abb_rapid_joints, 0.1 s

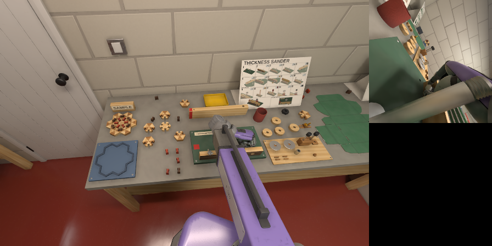R joints -23 71 98 -61 -101 90, 557 20 46, -25 -53 -81, 38 -82 42, 0, tips 15 35 121, 15 64 123, 7 33 78, -8 29 71, -16 30 61. Torso joints 697. Base. Camera 26 197 829, 57 20 -80, 33 -94 0
MoveAbsJ [-23.0,70.8,98.1,-60.8,-101.0,90.2], vmax, fine, tool0;
g_MoveTo 0.0;
Set_thumb [14.7,34.7,121.3];
Set_index [15.4,64.3,122.5];
Set_middle [6.7,32.7,77.8];
Set_ring [-8.1,29.0,70.7];
Set_little [-16.5,29.8,60.8];
Set_torso [697.2];
Set_base [0.0,0.0,0.0];

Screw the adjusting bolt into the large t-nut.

MoveAbsJ [-17.6,75.9,93.9,-45.6,-98.0,76.8], vmax, fine, tool0;
Set_thumb [14.8,34.5,120.5];
Set_index [15.6,64.0,122.3];
Set_middle [6.7,32.9,78.5];
Set_ring [-8.1,29.1,71.2];
Set_little [-16.2,29.9,61.5];
Set_base [0.1,-0.2,0.0];
